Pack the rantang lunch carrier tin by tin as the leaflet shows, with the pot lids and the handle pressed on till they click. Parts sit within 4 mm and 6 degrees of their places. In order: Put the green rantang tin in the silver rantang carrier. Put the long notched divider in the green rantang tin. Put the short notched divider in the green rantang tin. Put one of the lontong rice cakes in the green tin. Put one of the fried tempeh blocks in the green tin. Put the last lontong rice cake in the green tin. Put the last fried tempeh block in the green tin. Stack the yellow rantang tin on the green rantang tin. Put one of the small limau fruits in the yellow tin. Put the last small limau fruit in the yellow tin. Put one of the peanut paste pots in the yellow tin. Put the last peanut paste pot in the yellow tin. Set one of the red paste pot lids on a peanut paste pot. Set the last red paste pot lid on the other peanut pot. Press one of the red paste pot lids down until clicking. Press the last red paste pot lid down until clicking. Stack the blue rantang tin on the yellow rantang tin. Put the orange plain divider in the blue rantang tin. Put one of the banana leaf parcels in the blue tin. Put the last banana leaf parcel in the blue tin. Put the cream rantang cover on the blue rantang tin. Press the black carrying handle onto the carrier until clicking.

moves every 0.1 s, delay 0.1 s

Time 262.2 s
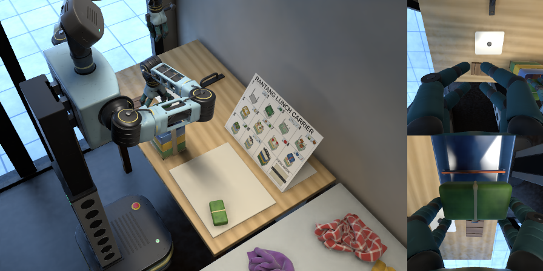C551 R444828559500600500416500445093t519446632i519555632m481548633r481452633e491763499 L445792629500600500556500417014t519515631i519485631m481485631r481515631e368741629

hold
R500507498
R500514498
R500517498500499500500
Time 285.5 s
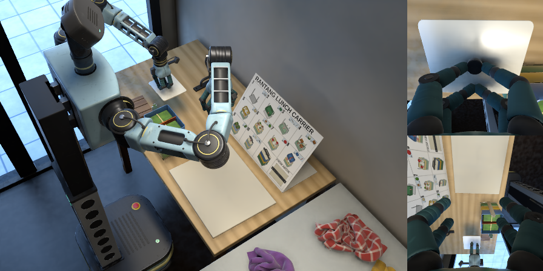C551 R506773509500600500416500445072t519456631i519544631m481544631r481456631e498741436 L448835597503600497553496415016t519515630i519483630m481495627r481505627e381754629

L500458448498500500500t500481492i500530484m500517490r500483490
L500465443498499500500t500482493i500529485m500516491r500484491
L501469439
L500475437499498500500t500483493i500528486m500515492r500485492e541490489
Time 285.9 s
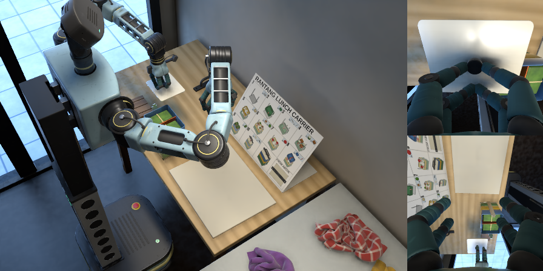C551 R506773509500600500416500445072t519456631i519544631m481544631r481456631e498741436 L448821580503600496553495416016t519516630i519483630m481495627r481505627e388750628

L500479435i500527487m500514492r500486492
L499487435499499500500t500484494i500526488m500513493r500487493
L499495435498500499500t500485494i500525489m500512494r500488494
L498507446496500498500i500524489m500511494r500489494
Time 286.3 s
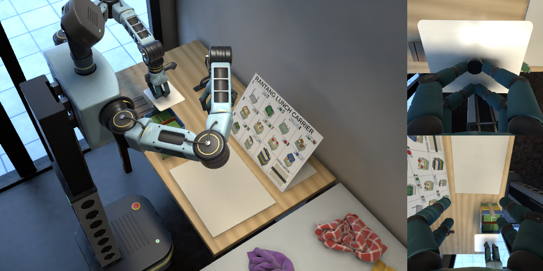C551 R506773508500600500416500445072t519456631i519544631m481544631r481456631e498741436 L448815558503600496555494416017t519516630i519483631m481495627r481506627e405748621

L497520464493500496500t500486494m500510494
L497523482492500495500t500487495i500523490m500510495r500490495
L497516494i500522490m500509495r500491495
hold
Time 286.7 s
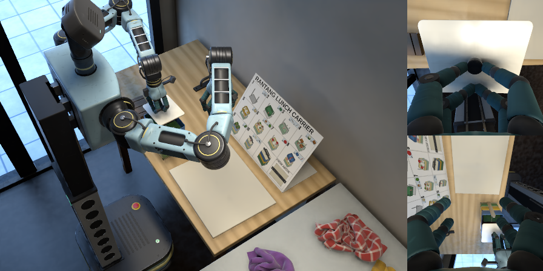C551 R506773508500600500416500445072t519456631i519544631m481544631r481456631e498741436 L448820545507599489554487417017t519516630i519483631m481494627r481506627e409754618

hold
L499500500
hold
hold
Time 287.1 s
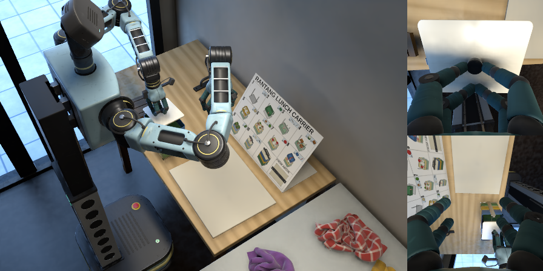C551 R506773508500600500416500445072t519456631i519544631m481544631r481456631e498741436 L448821545508599488554485417017t519516630i519483631m481494627r481506627e408754619

hold
L499502500
L499504500
L499506500501501500500
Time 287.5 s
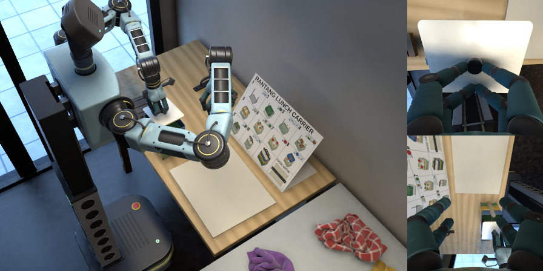C551 R506773508500600500416500445072t519456631i519544631m481544631r481456631e498741436 L448822545508599488554485417017t519516630i519483631m481494627r481506627e408754619

L498506500
L498506500
L498506501
L497506502500500501500
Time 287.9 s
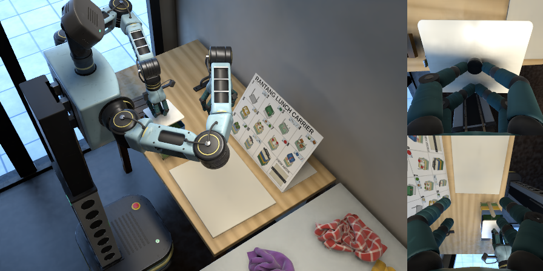C551 R506773508500600500416500445072t519456631i519544631m481544631r481456631e498741436 L448824545508599488553486417017t519516630i519483631m481494627r481506627e409755618

L497505503
L497505502502500501500
L498505500503500501500
L499506499504500502500
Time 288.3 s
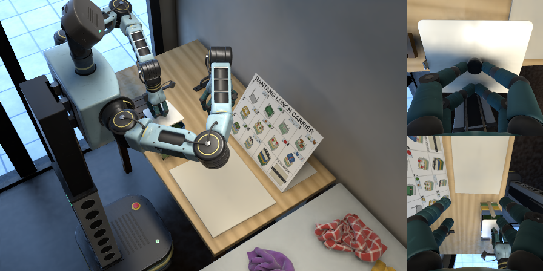C551 R506773508500600500416500445072t519456631i519544631m481544631r481456631e498741436 L447826546507599489554487417017t519516630i519483631m481494627r481506627e409756618

L499506498504500503500
L500506499504500503500
L500506498504500503500
L500506498504500502500
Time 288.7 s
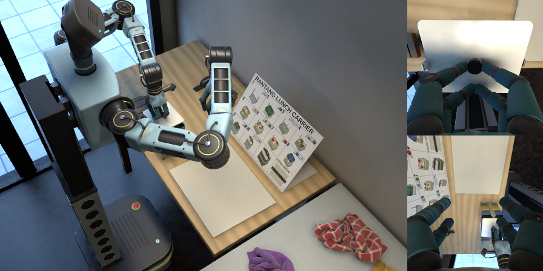C551 R506773508500600500416500445072t519456631i519544631m481544631r481456631e498741436 L447829546503600494554493416017t519516630i519483631m481494627r481506627e413757615

L500505498504500502500
L499503499
hold
L499500500
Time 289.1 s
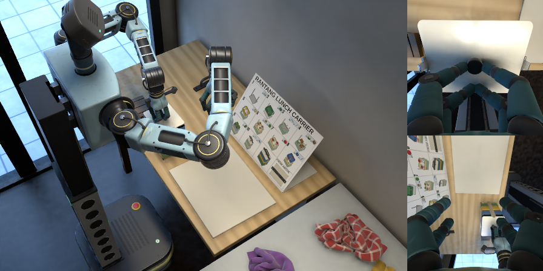C551 R506773508500600500416500445072t519456631i519544631m481544631r481456631e498741436 L448830545500600498554498416017t519516630i519483631m481494627r481506627e415757613

hold
hold
L499499500501500501500
L499499499501500502500
L499499499501500504500
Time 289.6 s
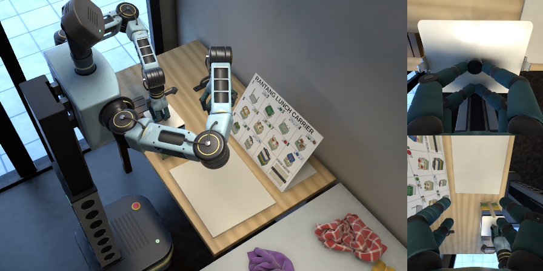C551 R506773508500600500416500445072t519456631i519544631m481544631r481456631e498741436 L448831545499600499554499416017t519516630i519483631m481494627r481506627e416757613

L499499499501500504500
L499499499501500504500
L499499499501500504500
L499502500
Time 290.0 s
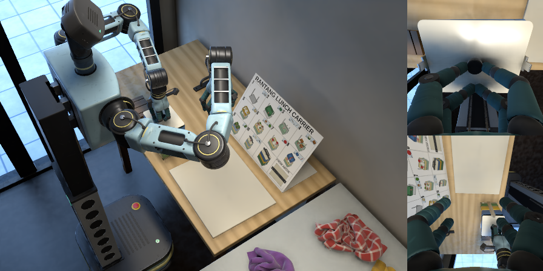C551 R506773508500600500416500445072t519456631i519544631m481544631r481456631e498741436 L448831545494600500554503416017t519516630i519483631m481494627r481506627e417758611

L499504500
L500504500499500499500
L501503500498500498500
L503501501t500488496m500508496r500492496
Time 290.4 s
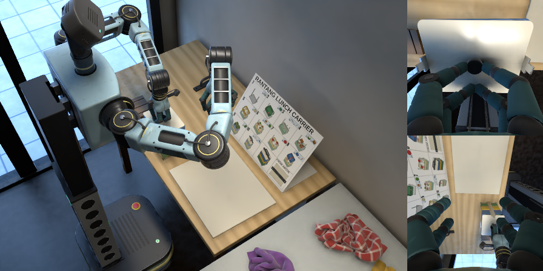C551 R506773508500600500416500445072t519456631i519544631m481544631r481456631e498741436 L448832545494600499554503416017t519516630i519483631m481494627r481506627e417758611

L504501502
L503501502500500498500
hold
L499502500502501496500t500489496i500521491m500507497r500493497
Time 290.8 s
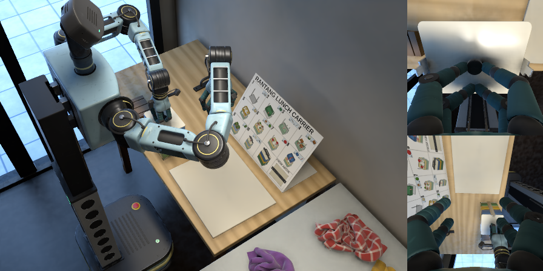C551 R506773508500600500416500445072t519456631i519544631m481544631r481456631e498741436 L449832545495600498554501416017t518516631i519483631m481494627r481506627e417759612

L498503499502501496500i500520491m500506497
L496503499502500496500t500490496r500494497
L495502499501500498500i500519492
Lt500490497m500506497
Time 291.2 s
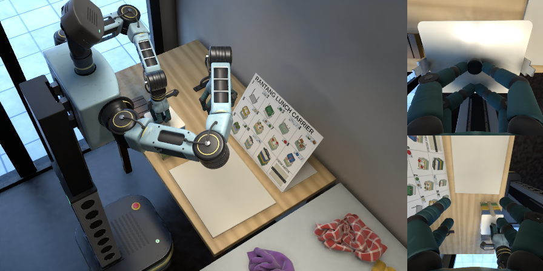C551 R506773508500600500416500445072t519456631i519544631m481544631r481456631e498741436 L448833545499600500554501416017t518516631i519483631m481494627r481506627e417759611

L496501500t500489496i500520492
L497501500i500520491m500507496r500493496
hold
hold
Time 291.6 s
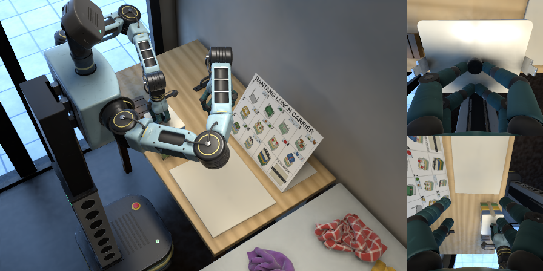C551 R506773508500600500416500445072t519456631i519544631m481544631r481456631e498741436 L448834545499600500554501416017t518516631i519483631m481494627r481506627e417759612

L499499500
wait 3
L498500500t500491497i500517494m500505498r500494498
Lt500496499i500507498m500502499r500498499
Lt500501500i500499500m500499500r500501500
Lt500503500i500497500m500497500r500503500
Lt500505500i500496500m500496500r500504500
Lt500508500i500492500m500488502r500512502
Lt500509500i500494500m500486503r500513503
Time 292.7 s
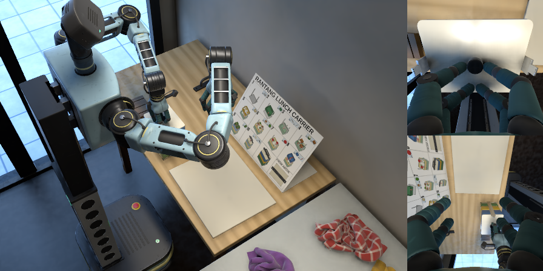C551 R506773508500600500416500445072t519456631i519544631m481544631r481456631e498741436 L448834545499600500554501416027t519521631i519478631m481489628r481511628e417759611

Lt500508500i500497500m500487503r500513503
hold
Lt500503500m500495501r500505501
Lt500501500m500497501r500503501
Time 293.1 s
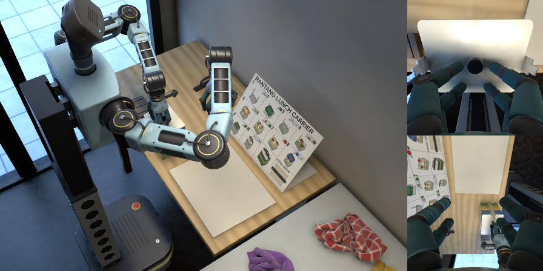C551 R506773508500600500416500445072t519456631i519544631m481544631r481456631e498741436 L448834545499600500554501416038t519529631i519475631m481477630r481523631e417759611

L499497500t500495499i500510498m500507498r500492498
L499494500t500484496i500523492m500522492r500478492
L498489500t500476492i500534484m500534484r500466484
L498486500t500501501i500492501m500492502r500508502
L499488500t500510504i500483504m500482506
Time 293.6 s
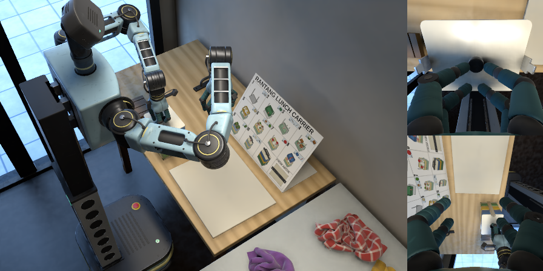C551 R506773509500600500416500445072t519456631i519544631m481544631r481456631e498741436 L447831545499600500554501416006t519513627i519491626m481494625r481505625e416758612

Lt500514505i500478506
L499497500t500506502i500489503
Lt500501500i500498501
hold
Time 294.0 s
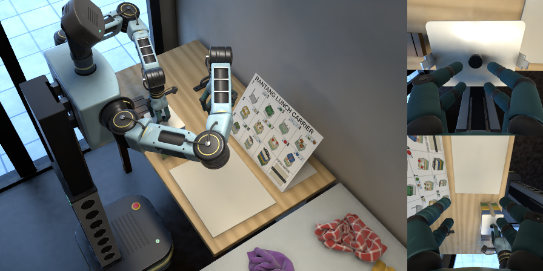C551 R506773508500600500416500445072t519456631i519544631m481544631r481456631e498741436 L448829545499600500554501416037t519526632i519473632m481476631r481524631e416757612

L498499501t500498499i500503499m500500501r500500501
L499494510500498500500m500501500r500499500
L499487522500495500500t500499500r500499500
L499482538500492500500i500501500
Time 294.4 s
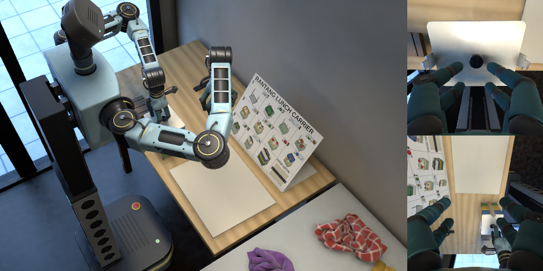C551 R506773508500600500416500445072t519456631i519544631m481544631r481456631e498741436 L448828547499600500555501416033t519524631i519475631m481476631r481524631e414756614

L498482551500490500500
L497491559500489500500
L497502561500488500500
L496514560501489500500m500499500
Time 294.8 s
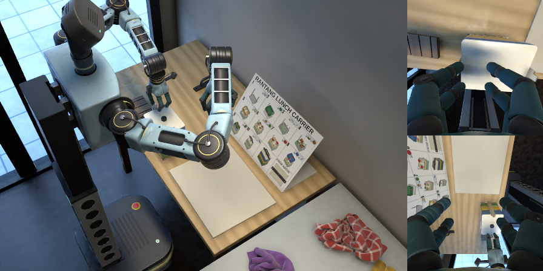C551 R506773508500600500416500445072t519456631i519544631m481544631r481456631e498741436 L447823563499600500564500423032t519524631i519476631m481476631r481524631e400752624

L495523558501490500500
L493529556501491500500
L491533554501492500500
L490535552501492500500
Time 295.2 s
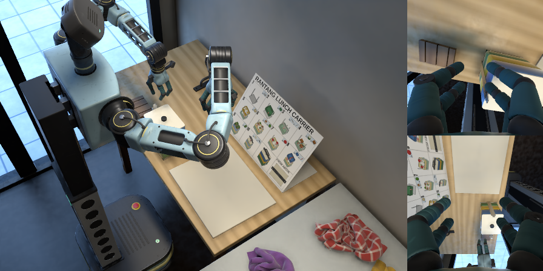C551 R506773508500600500416500445072t519456631i519544631m481544631r481456631e498741436 L446831583499600500573500431032t519524631i519476631m481476631r481524631e386755628

L489536551501493500500e476506504
L489536551500493500500
L489536550500493499500
L489534546501493499500
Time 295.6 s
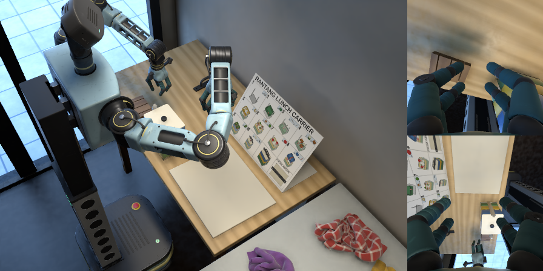C551 R506773509500600500416500445072t519456631i519544631m481544631r481456631e498741436 L443844601499600499578500438032t519524631i519476631m481476631r481524631e378757629

L491529540501494499500
L493519527
L496510513
hold
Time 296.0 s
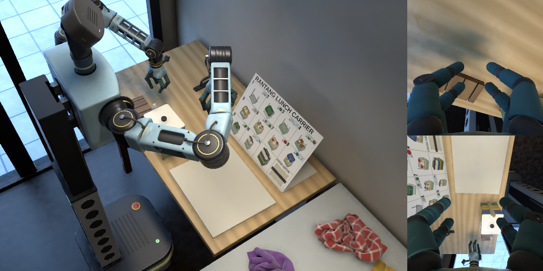C551 R506773509500600500416500445072t519456631i519544631m481544631r481456631e498741436 L440853614499600499582500443032t519524631i519476631m481476631r481524631e375760629

hold
hold
hold
hold
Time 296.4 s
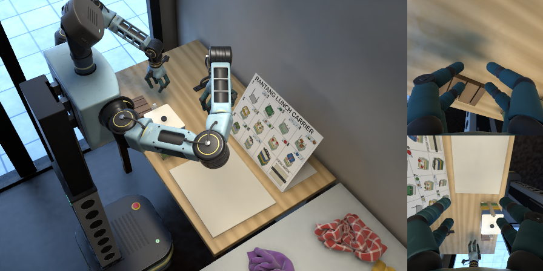C551 R506773509500600500416500445072t519456631i519544631m481544631r481456631e498741436 L440853614500600500582500443032t519524631i519476631m481476631r481524631e375760629

hold
L500499499
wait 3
B500501498
B500505490
B500511477
